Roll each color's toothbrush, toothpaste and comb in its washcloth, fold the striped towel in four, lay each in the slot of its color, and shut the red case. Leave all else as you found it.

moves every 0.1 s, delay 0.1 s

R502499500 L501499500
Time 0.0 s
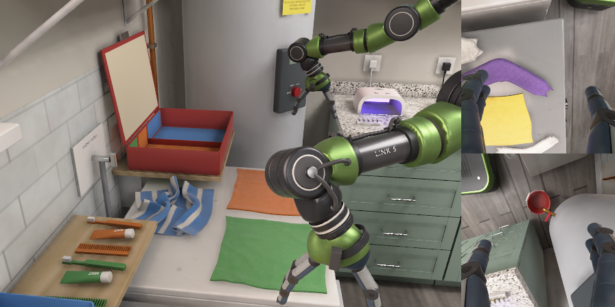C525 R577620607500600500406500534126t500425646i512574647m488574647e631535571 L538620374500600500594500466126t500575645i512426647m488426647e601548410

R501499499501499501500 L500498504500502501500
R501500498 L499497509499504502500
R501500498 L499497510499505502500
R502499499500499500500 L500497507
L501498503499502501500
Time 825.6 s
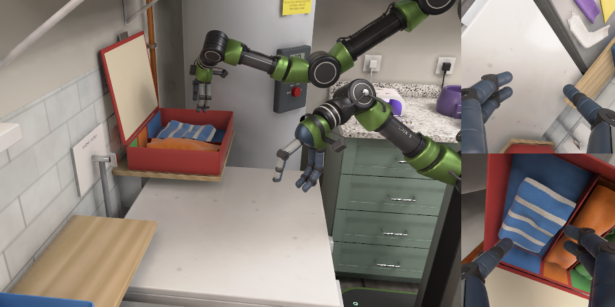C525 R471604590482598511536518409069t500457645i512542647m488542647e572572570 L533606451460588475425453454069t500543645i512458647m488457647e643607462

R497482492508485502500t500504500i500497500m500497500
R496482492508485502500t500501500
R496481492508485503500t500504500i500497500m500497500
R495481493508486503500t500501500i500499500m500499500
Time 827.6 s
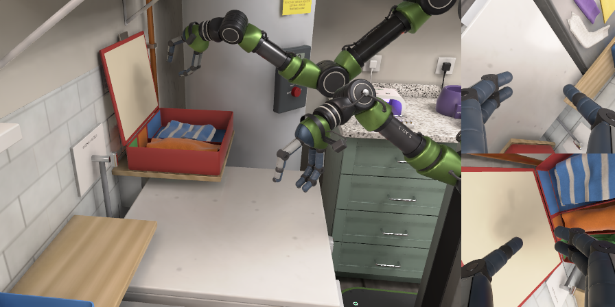C525 R454568577439576523570565471041t500471645i512529647m488529646e577576566 L533606451460588475425453454069t500543645i512458647m488457647e643607462

R484477495503492509500t500503499i500497499
R484479496503492508500t500501500i500498500m500498500
R484481497503493508500t500503500i500498500m500498500
R484482498502494507500t500500501
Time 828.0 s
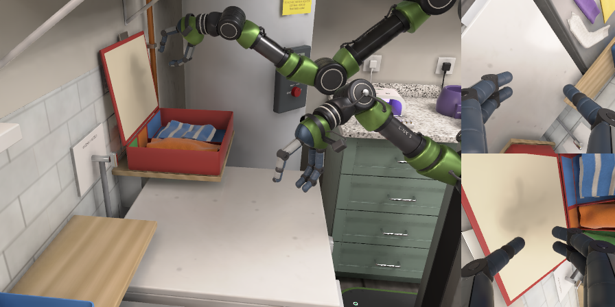C525 R447560575430569520566573481036t500473645i512526646m488527646e574574567 L533606451460588475425453454069t500543645i512458647m488457647e643607462

R485484498502495507500t500502500i500498500m500497500
R486485498501495506500t500501500i500499500m500499500
R486487498501496506500t500500501
R486486499501496506500t500501500
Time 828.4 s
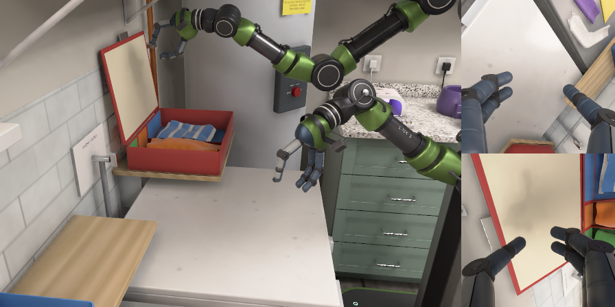C525 R441555574424563517561578487033t500475645i512525646m488525646e572571568 L533606451460588475425453454069t500543645i512458647m488457647e643607462

R485487499501496506500t500499500
R485487499501496506500t500500499i500499500m500499500
R485487500501497505500
R486489500501497505500i500500501m500500501
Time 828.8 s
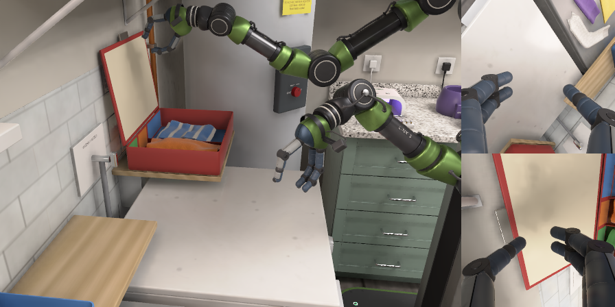C525 R435550573419557514556582490033t500475645i512524646m488524646e569568568 L533606451460588475425453454069t500543645i512458647m488457647e643607462

R486489500500497505500t500504500i500498500m500498500
R485490500500497505500t500501501i500499500m500499500
R485490500500498504500
R485491500501498504500t500499500
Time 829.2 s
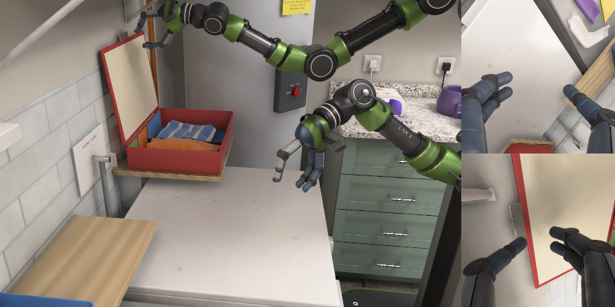C525 R430547573416552512552585493030t500476645i512523647m488523647e566563569 L533606451460588475425453454069t500543645i512458647m488457647e643607462

R485492500501498504500
R485493501
R485494502500499503500
R486494502
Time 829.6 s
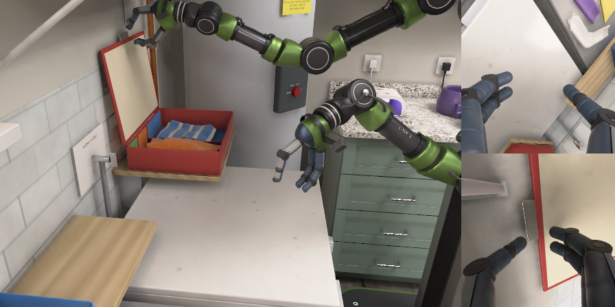C525 R423545573413549510549587494031t500476645i512523647m488523647e563557570 L533606451460588475425453454069t500543645i512458647m488457647e643607462

R491496502500499502500
hold
hold
hold
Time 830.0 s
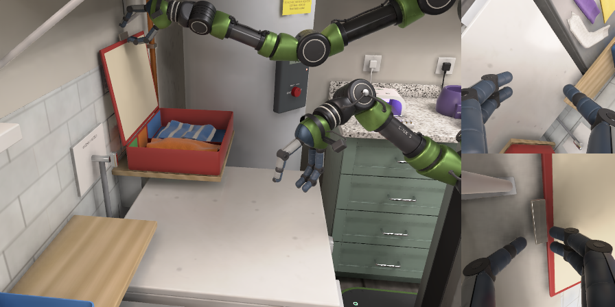C525 R420544574412547510547588495031t500476645i512523647m488523647e561554570 L533606451460588475425453454069t500543645i512458647m488457647e643607462

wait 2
R503499501
R504499501
hold
R503498501
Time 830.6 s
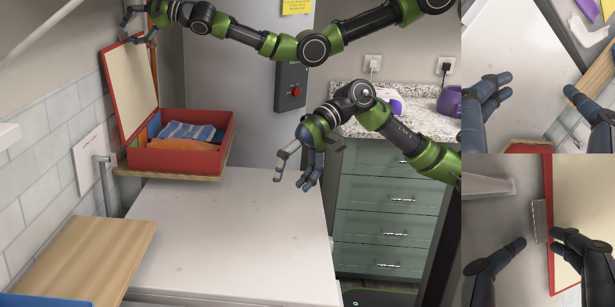C525 R420544574412547510547588495031t500476645i512523647m488523647e562555570 L533606451460588475425453454069t500543645i512458647m488457647e643607462

hold
hold
R501499501
R500500501
R499502502500501500500
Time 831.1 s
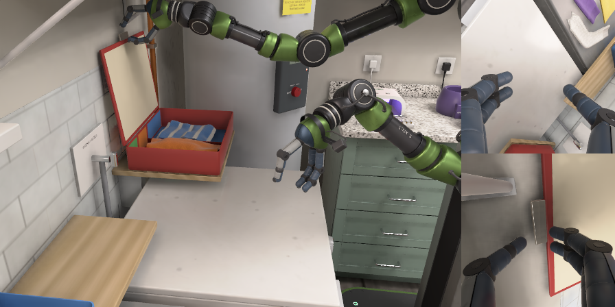C525 R420544574412547510547588495031t500476645i512523647m488523647e561554570 L533606451460588475425453454069t500543645i512458647m488457647e643607462

R499503502
R499503502
R499502501
R499502502
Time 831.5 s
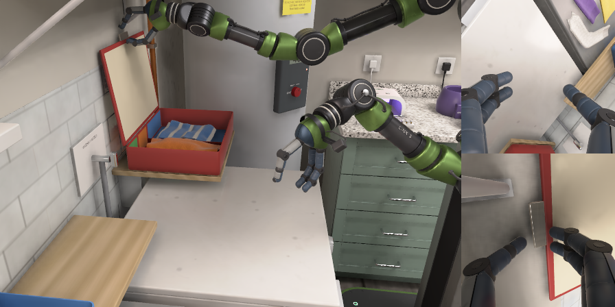C525 R419545574412547510547588494031t500476645i512523647m488523647e561553570 L533606451460588475425453454069t500543645i512458647m488457647e643607462

R499502502
hold
hold
hold
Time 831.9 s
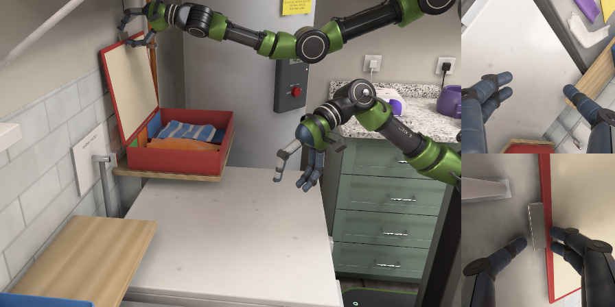C525 R418546575412547510547588494030t500476645i512523647m488523647e560552570 L533606451460588475425453454069t500543645i512458647m488457647e643607462

Rt500499501
hold
Rt500498501
hold
R501500501
R501501501
hold
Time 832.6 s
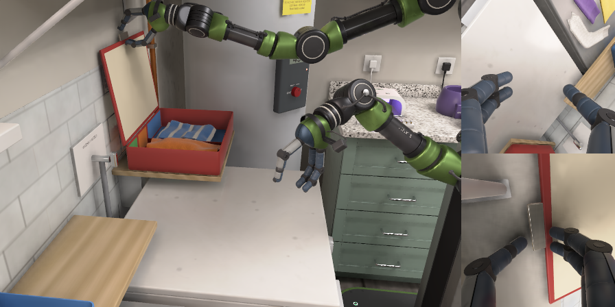C525 R418546575412547510547588494030t500477645i512523647m488523647e560552570 L533606451460588475425453454069t500543645i512458647m488457647e643607462

R501502501500501500500t500497501
R501502501
R502499501500500500500
hold
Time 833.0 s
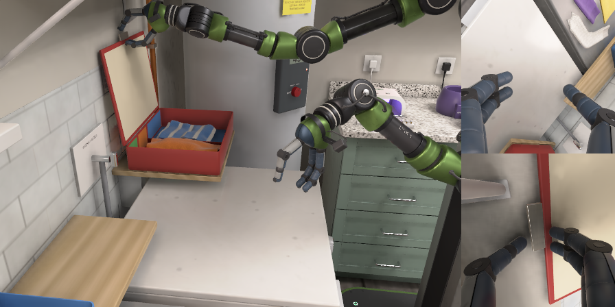C525 R418546575412547511546589494030t500476646i512523647m488523647e560552570 L533606451460588475425453454069t500543645i512458647m488457647e643607462

R501498501
Rt500497500
hold
hold
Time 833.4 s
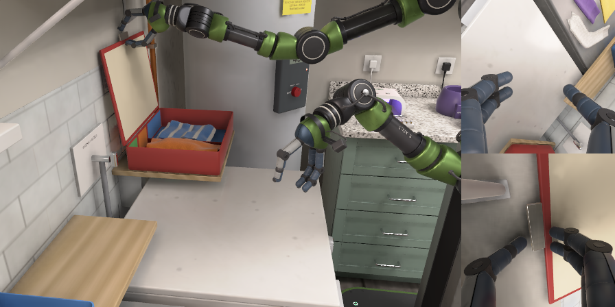C525 R418546575412547511546588494030t500476645i512523647m488523647e560552570 L533606451460588475425453454069t500543645i512458647m488457647e643607462

hold
R503498500
hold
R504499500
Rt500497501
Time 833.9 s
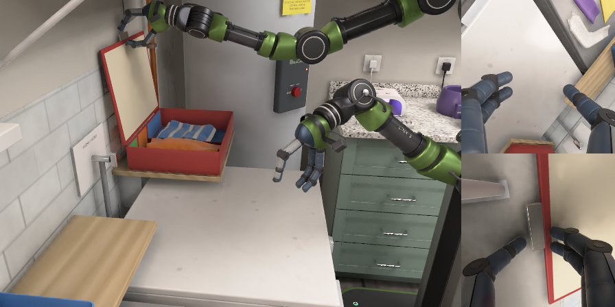C525 R418546575412547511546588494031t500475645i512523647m488523647e561552570 L533606451460588475425453454069t500543645i512458647m488457647e643607462

R503500501
hold
Rt500499501
hold
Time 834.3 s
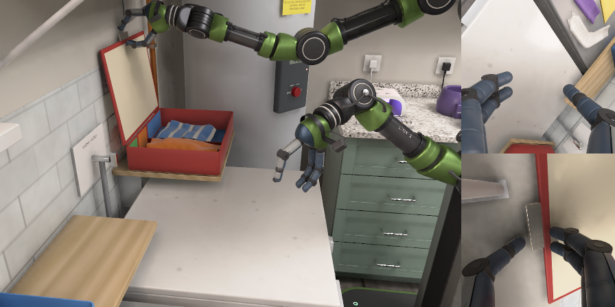C525 R418547575412547511546588494033t500474646i512523647m488523647e561553570 L533606451460588475425453454069t500543645i512458647m488457647e643607462

hold
Rt500499500
R502500501t500500499
hold
R502501500t500501500
Rt500501500
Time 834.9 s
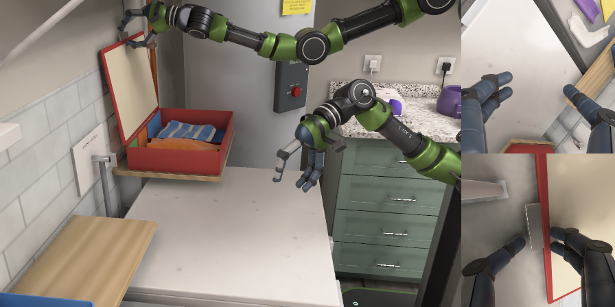C525 R418547575412547511546588494032t500474645i512523647m488523647e561553570 L533606451460588475425453454069t500543645i512458647m488457647e643607462

R503500500
R503500501
R503500501
R503500501
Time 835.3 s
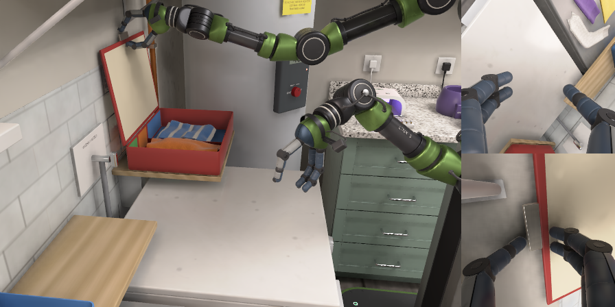C525 R418548575412547511546588494031t500475645i512523647m488523647e561553570 L533606451460588475425453454069t500543645i512458647m488457647e643607462

R503500500
R503500500
R502500500
R502501501
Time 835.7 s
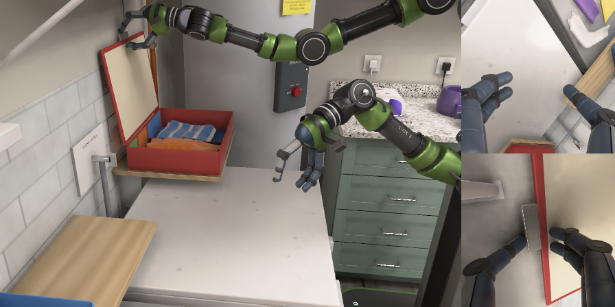C525 R418548575412547511546588494031t500475645i512523647m488523647e561553570 L533606451460588475425453454069t500543645i512458647m488457647e643607462

hold
R503501501
Rt500501500
hold
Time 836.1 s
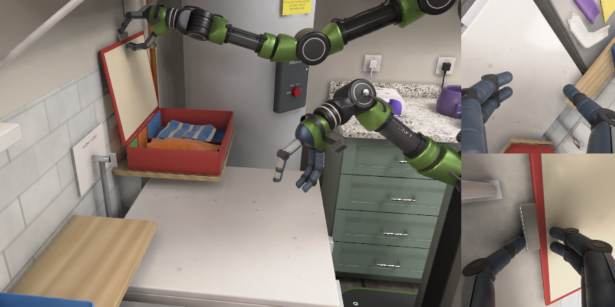C525 R418549575412547511546588494032t500474646i512523647m488523647e561553570 L533606451460588475425453454069t500543645i512458647m488457647e643607462

Rt500502500
hold
Rt500503500
hold
Rt500503499
Rt500503499
R503501501t500504499
R504500500
R505501500500500499500
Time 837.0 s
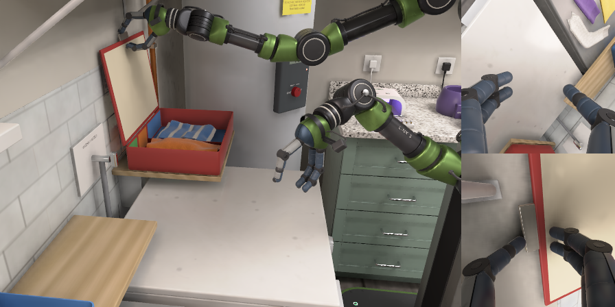C525 R419549575412546511546589494032t500474646i512523647m488523647e561554570 L533606451460588475425453454069t500543645i512458647m488457647e643607462

R506500500
R508500500
R509500500500500499500t500505499
R510500500
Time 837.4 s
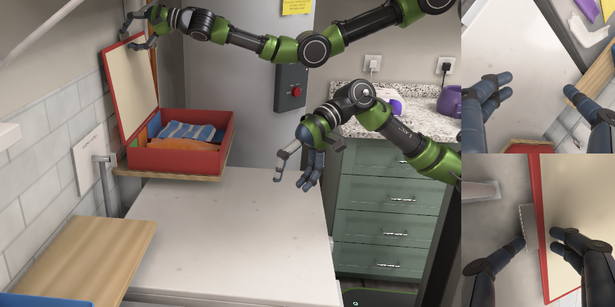C525 R420548574412547511547588494032t500474646i512523647m488523647e562556570 L533606451460588475425453454069t500543645i512458647m488457647e643607462

R510500500500500498500
R511500499t500506499
R511500499t500506498
R510500499
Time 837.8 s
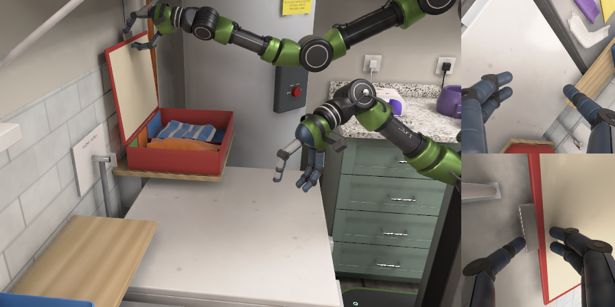C525 R423548574413548511548588495032t500475646i512523647m488523647e564559570 L533606451460588475425453454069t500543645i512458647m488457647e643607462

R510501499500500498500
R509501499t500505499
R509501499t500505499
R509501499499500499500
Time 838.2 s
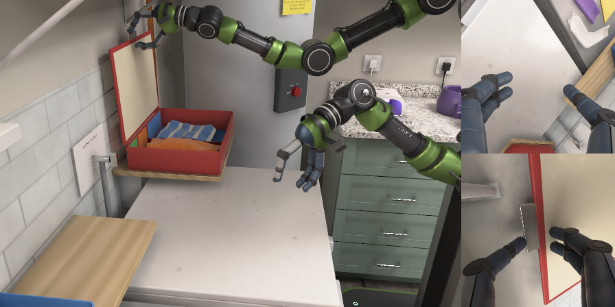C525 R426548574414549511549587495031t500476645i512523647m488523647e566562570 L533606451460588475425453454069t500543645i512458647m488457647e643607462

hold
hold
R502502500500500499500
hold
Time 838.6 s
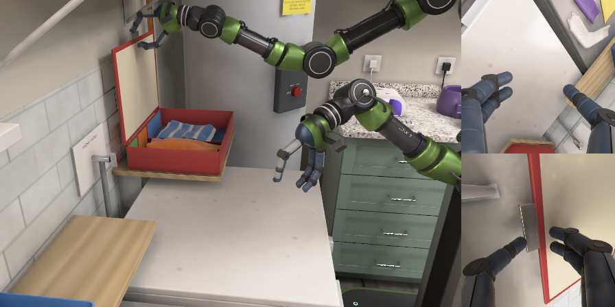C525 R428548573414549510549587494031t500476645i512523647m488523647e566563570 L533606451460588475425453454069t500543645i512458647m488457647e643607462

hold
R499500500t500505500
R497499501
R497498501500500499500t500504500
R498499501
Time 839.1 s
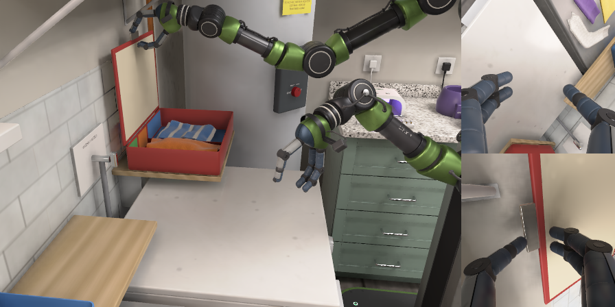C525 R427547573414550510549587494029t500477646i512523647m488523647e566562570 L533606451460588475425453454069t500543645i512458647m488457647e643607462

R500500500500500498500
R501502500t500502499
R502503500
R503504500500500498500
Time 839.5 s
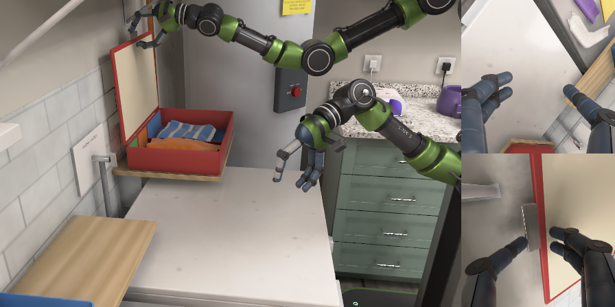C525 R426547574415551511551586494030t500477646i512523647m488523647e565561570 L533606451460588475425453454069t500543645i512458647m488457647e643607462

R506504499
R509503499t500502500i500499500m500499500
R514503498499500498500t500505499i500497499m500497499
R518503498t500507498i500496499m500495499
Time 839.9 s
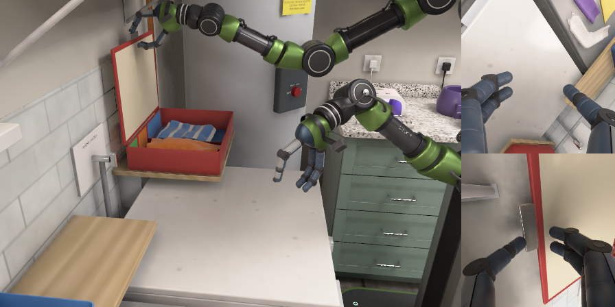C525 R428548573415552511552585494032t500474646i512523647m488523647e566563570 L533606451460588475425453454069t500543645i512458647m488457647e643607462

R520503497t500508498i500496499m500496499
R521503497
R521504497500500498500
R521505497
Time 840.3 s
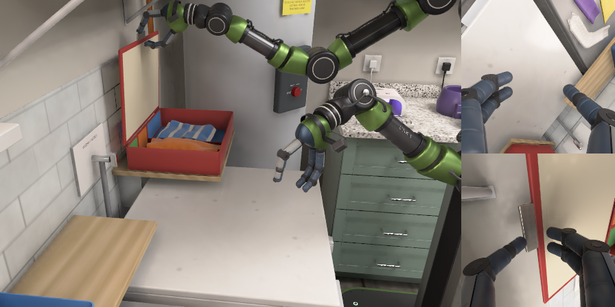C525 R435548572416553510552585494026t500476645i512519646m488519646e571569569 L533606451460588475425453454069t500543645i512458647m488457647e643607462

R521506497
R522507497500500498500
R522507497
R522508497
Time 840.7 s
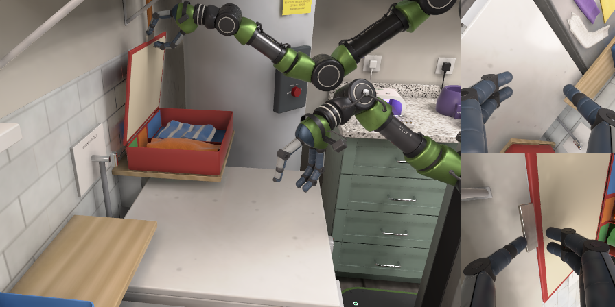C525 R442548572416553511553585494025t500477645i512519646m488519646e575575569 L533606451460588475425453454069t500543645i512458647m488457647e643607462

R522508497499500498500
R521508497
R520509497
R519509497
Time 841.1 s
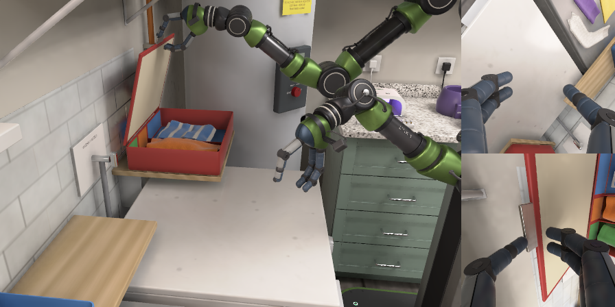C525 R450550571417554510554584493024t500478645i512519646m488519646e580580568 L533606451460588475425453454069t500543645i512458647m488457647e643607462

R519510497
R519510496
R519511496
R519511496
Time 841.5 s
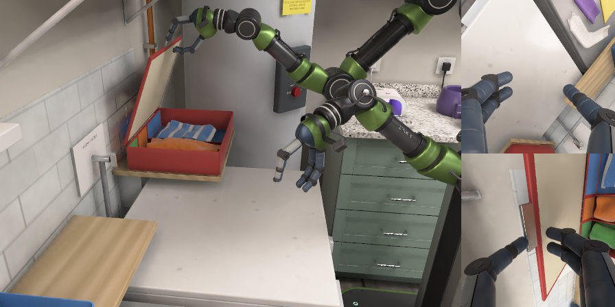C525 R457552570417554510554584493024t500478645i512519646m488519646e585585568 L533606451460588475425453454069t500543645i512458647m488457647e643607462

R518512497
R517513497
R517513497
R517514496
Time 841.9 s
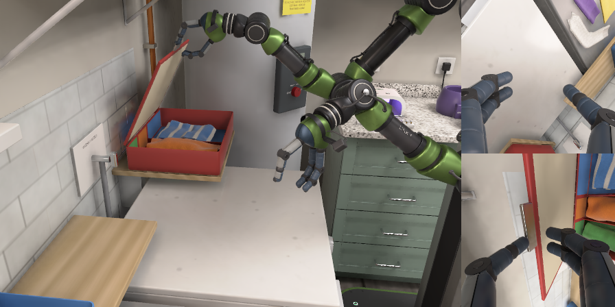C525 R463555569417554510554584493023t500479644i512519646m488519646e591589568 L533606451460588475425453454069t500543645i512458647m488457647e643607462

R516514497t500505500i500498500m500498500
R516514497t500505499m500497499
R515515497t500506498i500497499m500497499
R514516497t500506498i500496499m500496499
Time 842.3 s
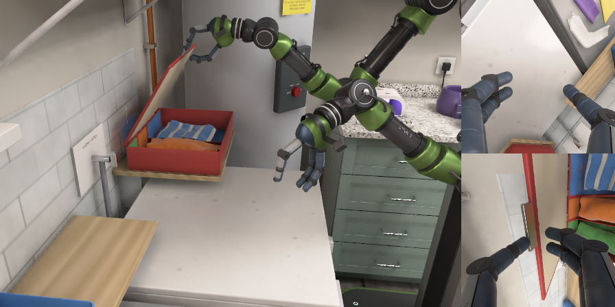C525 R470559568417554510554584493018t500482644i512517646m488517645e596593568 L533606451460588475425453454069t500543645i512458647m488457647e642607462

R514516497t500506499i500496499
R514515497i500496499m500496499
R516514497t500504499i500496499m500496499
R516514497500499500500t500504499i500496499m500496499
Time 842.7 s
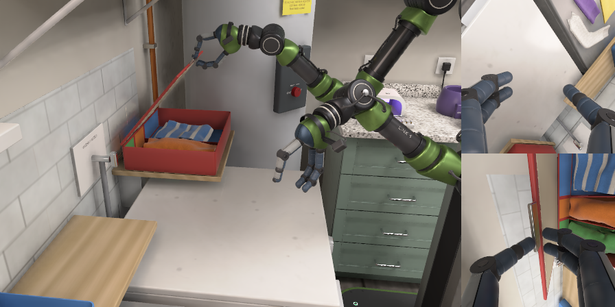C525 R474564567417555510554584493007t500489642i512513644m488513644e602597568 L533606451460588475425453454069t500543645i512458647m488457647e643607462

R516515498500499501500t500499502i500500501m500500501
R516515498t500497502
R516515498500500501500t500498502i500500501m500500501
R516515498500500502500t500501500i500498500m500498500
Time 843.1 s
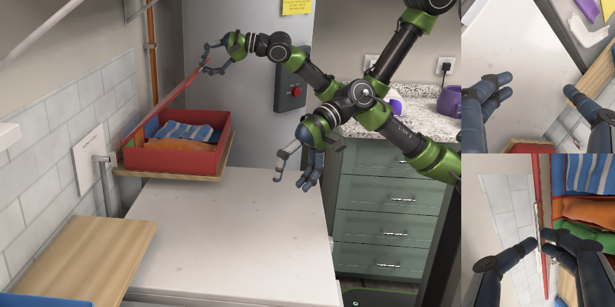C525 R480569566417554510554584494006t500489643i512512645m488512645e609600568 L533606451460588475425453454069t500543645i512458647m488457647e643607462

R515516498t500503499i500497499
R514516498501500502500t500495502i500502501m500502501
R510511499i500503502m500503502
Rt500495503i500504502
